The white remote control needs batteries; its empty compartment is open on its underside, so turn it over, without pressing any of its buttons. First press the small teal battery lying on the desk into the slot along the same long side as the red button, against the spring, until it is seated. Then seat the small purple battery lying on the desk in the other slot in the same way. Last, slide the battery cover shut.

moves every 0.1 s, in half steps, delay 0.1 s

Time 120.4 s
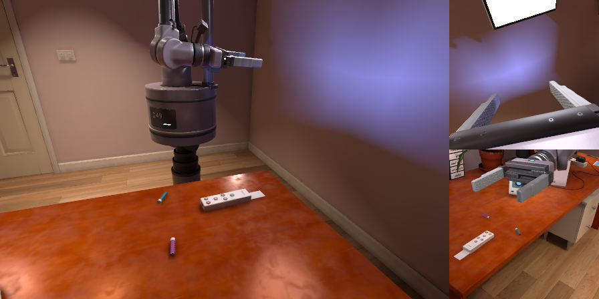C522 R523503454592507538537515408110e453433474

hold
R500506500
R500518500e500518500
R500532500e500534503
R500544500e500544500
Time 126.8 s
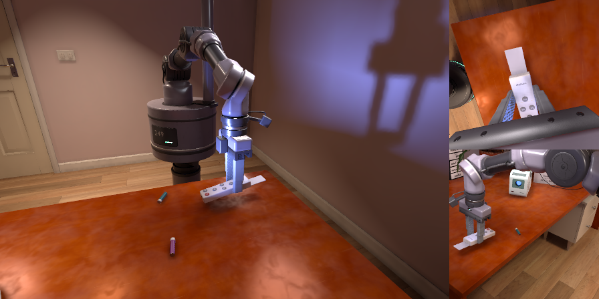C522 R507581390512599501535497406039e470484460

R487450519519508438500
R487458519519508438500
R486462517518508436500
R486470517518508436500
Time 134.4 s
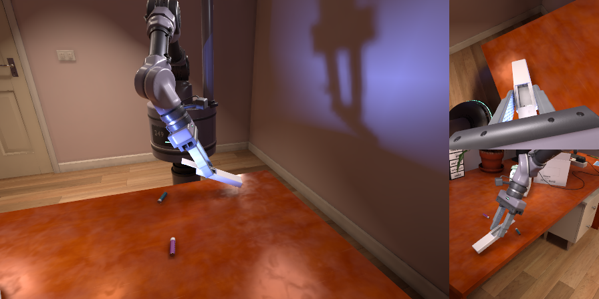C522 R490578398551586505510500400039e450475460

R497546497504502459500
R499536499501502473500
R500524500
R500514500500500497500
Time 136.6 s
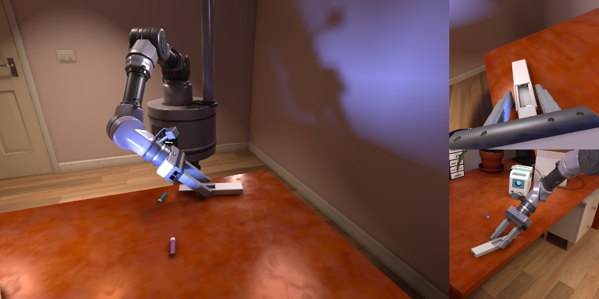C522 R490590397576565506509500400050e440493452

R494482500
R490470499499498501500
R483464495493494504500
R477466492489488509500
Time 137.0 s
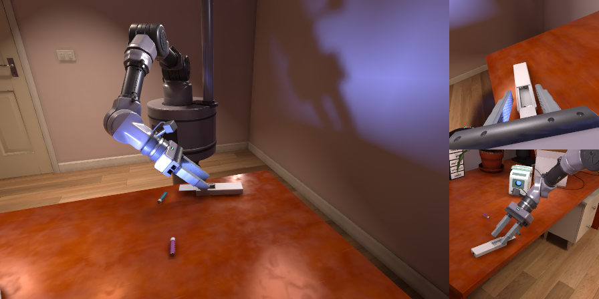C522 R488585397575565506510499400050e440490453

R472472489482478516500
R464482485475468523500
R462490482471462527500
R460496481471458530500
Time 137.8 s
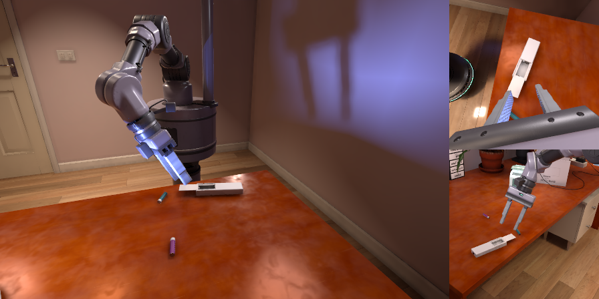C522 R472579389542590509564478426050e442484455

R459510479483448531500
R457512481486448531500
R460512481489450528500
R466510483493456524500
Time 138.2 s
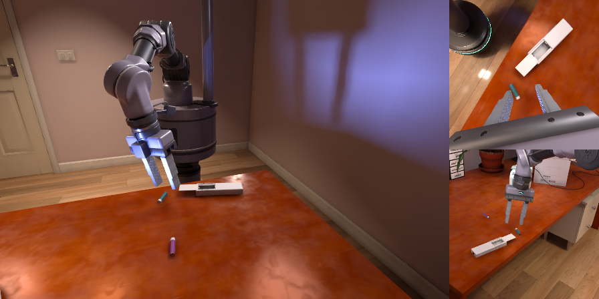C522 R461581384514599509593490464050e447489453

R473510485495468520500
R483508492497478514500
R491504497499488510500
hold
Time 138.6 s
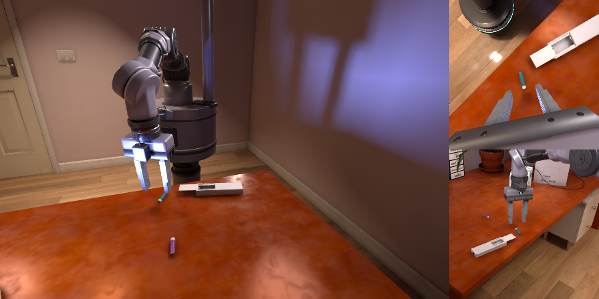C522 R457583382502600509598500482050e450493453

R500502500
hold
hold
R500508500500500500476
R501516499
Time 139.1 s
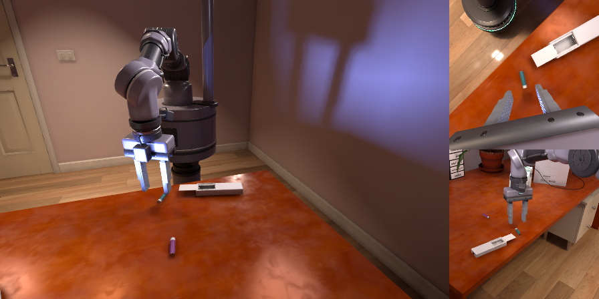C522 R457583382501600508598500482050e450493453

R501526499
R503532500
R501532501
R501528501
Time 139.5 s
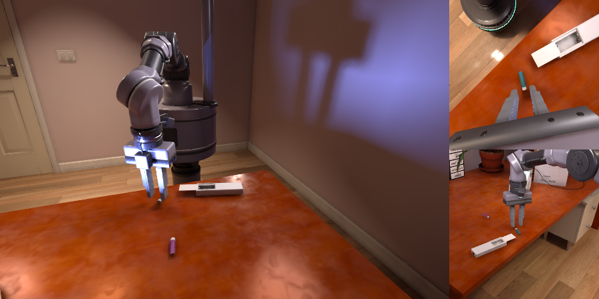C522 R457588382501600509598500482026e450496452

R500518500
R500510500
hold
hold
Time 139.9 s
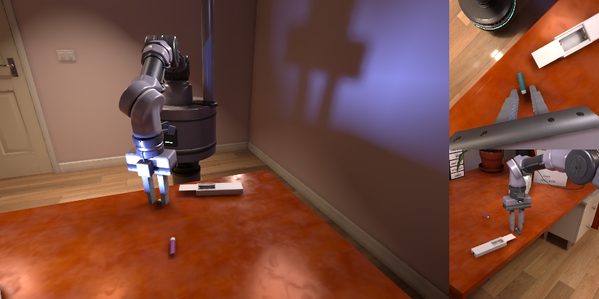C522 R457593382501600509598500482026e450498451

R500500500
hold
R500500500500500500497
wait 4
R500500500500500500497
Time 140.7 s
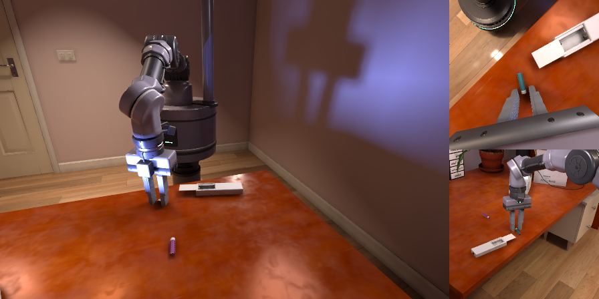C522 R457593382501600508598500482023e450498451

hold
R500500500500500500497
hold
R500500500500500500497
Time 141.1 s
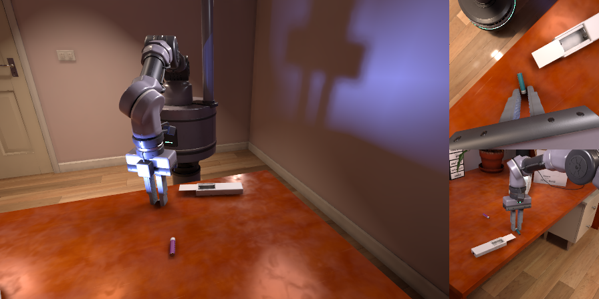C522 R457593382501600508598500482017e450498451

hold
R500500500500500500497
hold
R500500500500500500497
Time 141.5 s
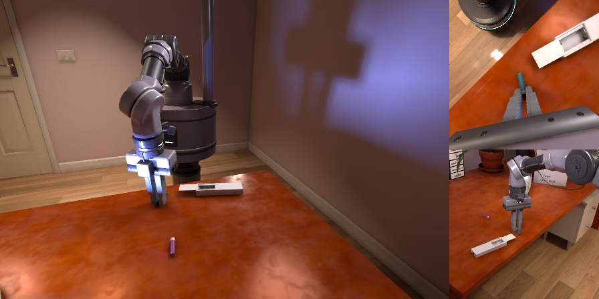C522 R457593382501600508598500482011e450498451

hold
hold
hold
R500492500
R501484501500502500500
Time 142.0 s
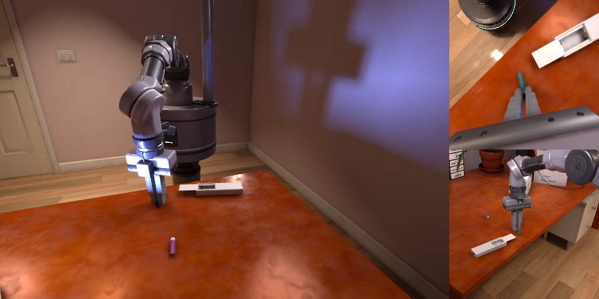C522 R457593382501600509598500482009e450498451

R507476504500510503500
R514468506497520506500
R523466511496534510500
R531470517494548514500
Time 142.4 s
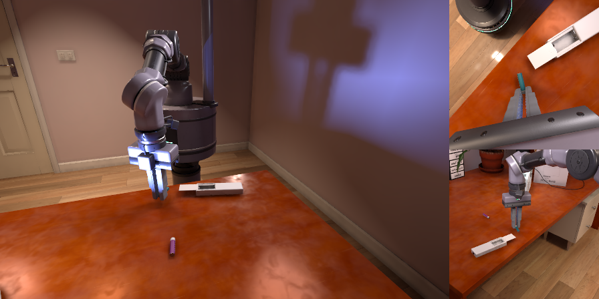C522 R460587383499600507595503470009e453490453

R540476519493556516500
R543482522492562517500
R543488522489564517500
R544492521487564516500
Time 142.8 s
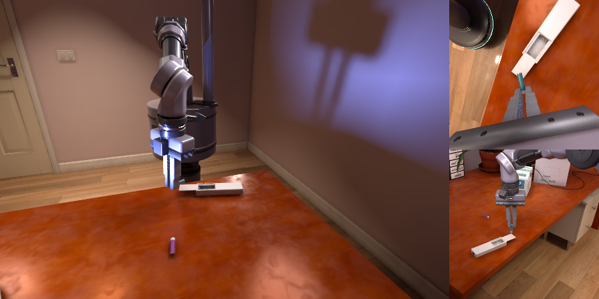C522 R467582387490599504576510436009e459484457

R544496524485562516500
R543498522483560514500
R538502518485556513500
R531506517486548511500
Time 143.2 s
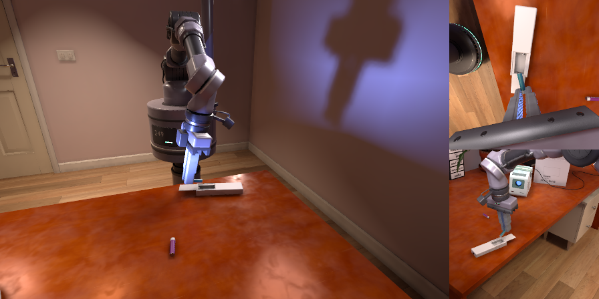C522 R478581392478598499532506405009e470481461

R524504512489534509500
R514502508493520504500
R506502503497510500500
R500500500499502499500
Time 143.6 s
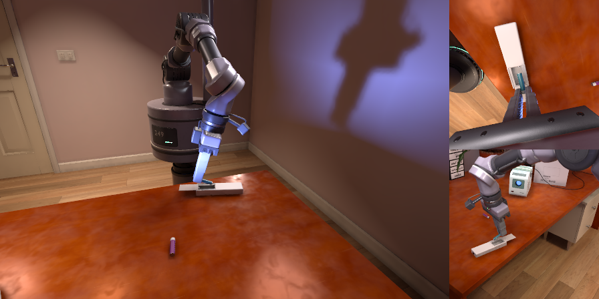C522 R482582395472596498510501400009e474481462

hold
R500500500500500500500
hold
R500506500
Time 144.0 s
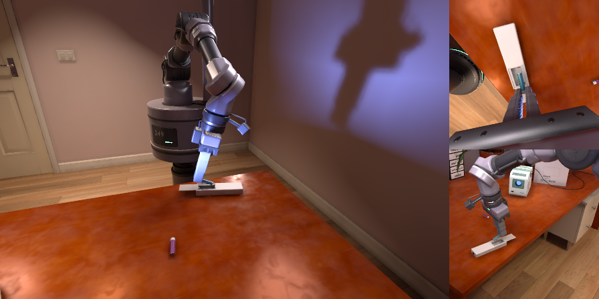C522 R482582395473596498509500400009e474481462

R500512500
R501516499500498500500
R503520500
R503518500
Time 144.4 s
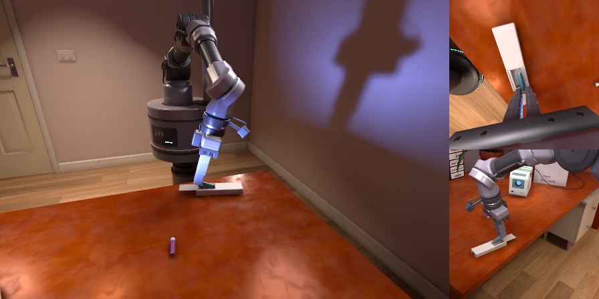C522 R482584395473596498509500400009e474482462

R501514499
R503506497
R503502497
hold
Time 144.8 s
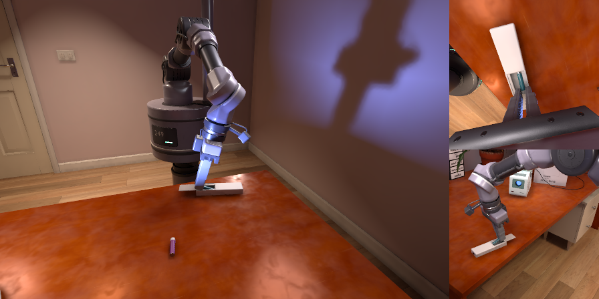C522 R483587394473596497510500400009e474484461

hold
hold
R500500500500500500503
hold
R500498500
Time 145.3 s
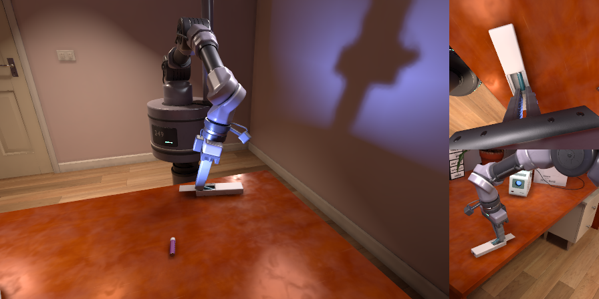C522 R483588394473596497510500400012e474485461

R500492500
R500488500500500494500
R499484501501500487500
R497486503504500473500
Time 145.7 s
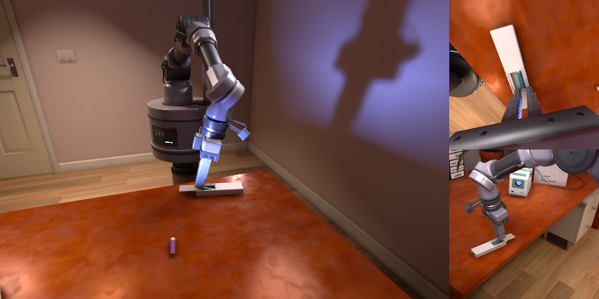C522 R483586394476597497510500400012e474483461

R499492504505500455500
R496496504506500442500
R494498503506500433500
R494498500506500433500
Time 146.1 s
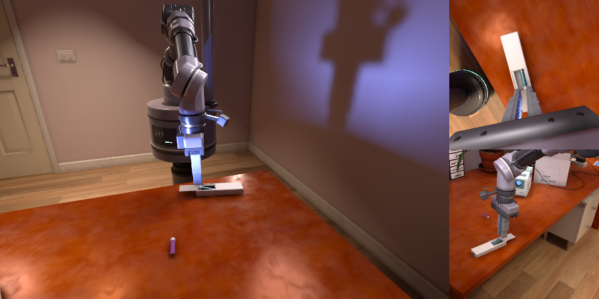C522 R483584395511599501510500400012e462476461

R494498500506500436500
R497500500505500443500
R496498499502500460500
R497500500503500477500
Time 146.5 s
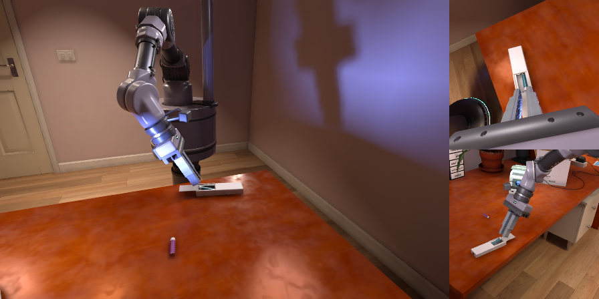C522 R481584395551586505510500400012e446479457

hold
hold
hold
R503502500499500499488
R504508499
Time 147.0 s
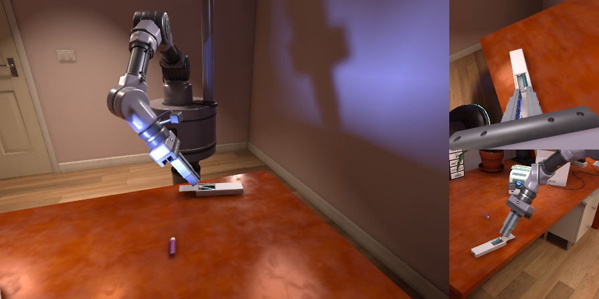C522 R481584395557582506510500401012e443481456

R504510499500498500500
R504512499500496500500
R503512500
R503510500
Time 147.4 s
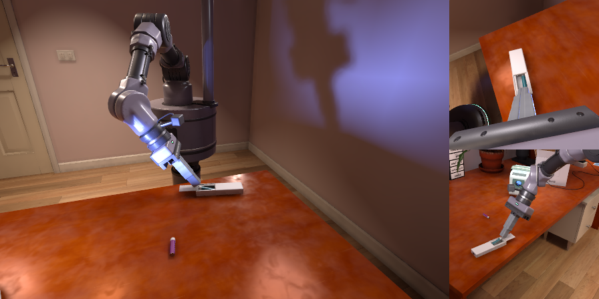C522 R482586395557582506512500401000e443483455

R503510500
R503510500
R503512500
R504516501
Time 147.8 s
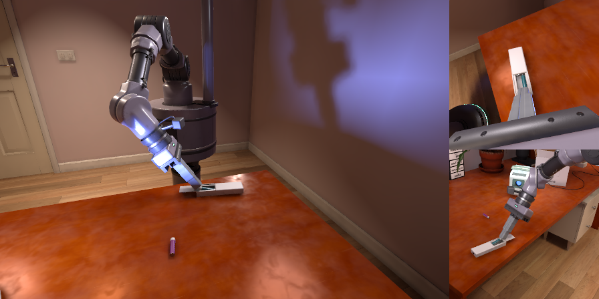C522 R483587395557582506512499401000e443484455

R507518501
R507520501
R510520501
R510520501503500503500
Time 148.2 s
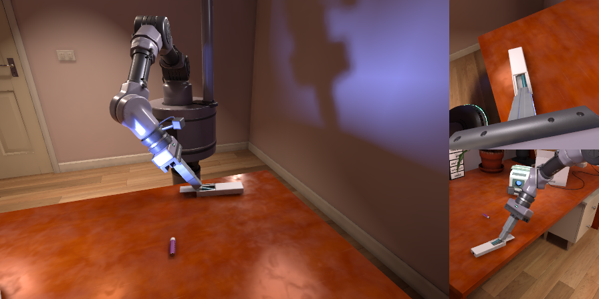C522 R483588395558582506512499401000e444485455

R510522501502500510500
R510522501499500516500
R509522503499500518500
R507522501499498521500
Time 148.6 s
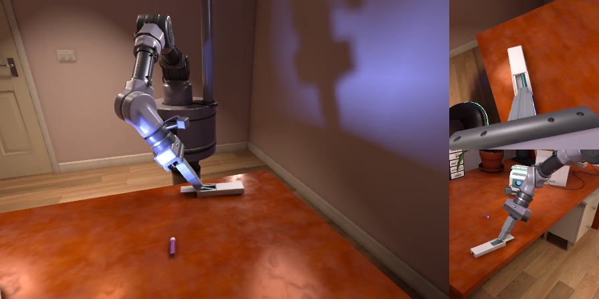C522 R484588395553585506511499401000e446483455

R504522501499498524500
R504522501499500524500
R504522501499500521500
R504522501499500516500
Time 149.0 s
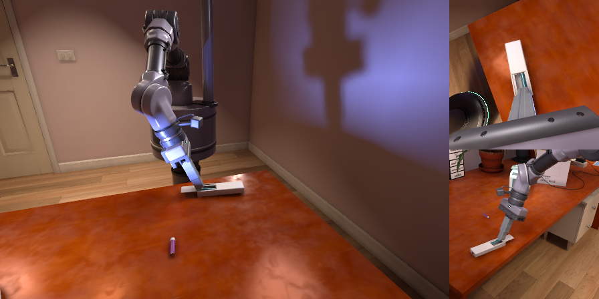C522 R484588395538592504512500401000e451480457

R504520501500500508500
hold
hold
R503516503
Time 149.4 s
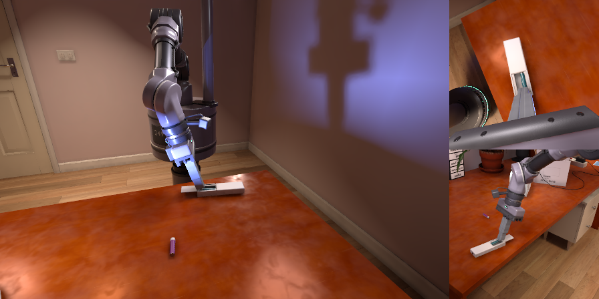C522 R484588395531595503512500401000e454479458

R503514503
R501506501
R501500501
R504494501501500496500
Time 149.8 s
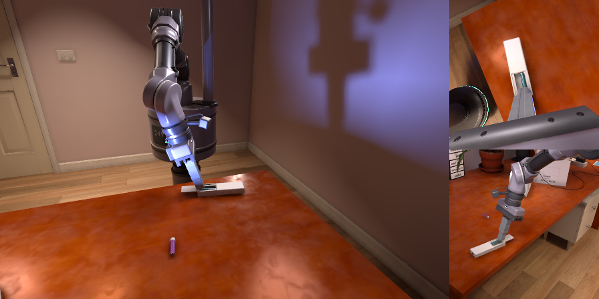C522 R484588395531595504512500401000e454479458

R506488503506500491500
R510488504514500491500
R516494504521500490500
R517500505521502490500
